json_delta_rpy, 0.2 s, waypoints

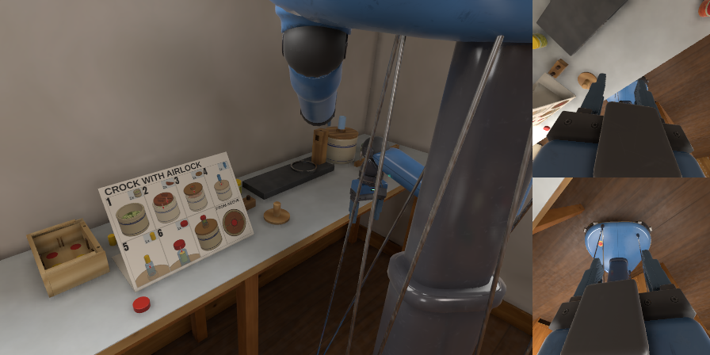R 315 -27 913, 0 0 -100, 17 -99 0, 67. L 681 44 1104, 5 -1 -100, -20 -98 0, 50. Base. Camera -545 345 1487, 89 -7 -45, -7 -100 1

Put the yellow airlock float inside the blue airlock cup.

{"right": {"position": {"x": 0.0, "y": 0.7, "z": 0.0}, "rotation": {"roll": 0.0, "pitch": 0.1, "yaw": -0.1}}, "left": {"position": {"x": 0.0, "y": 0.8, "z": -0.1}}, "base": {"forward": -2.6, "left": 9.4, "turn_left": -0.1}}
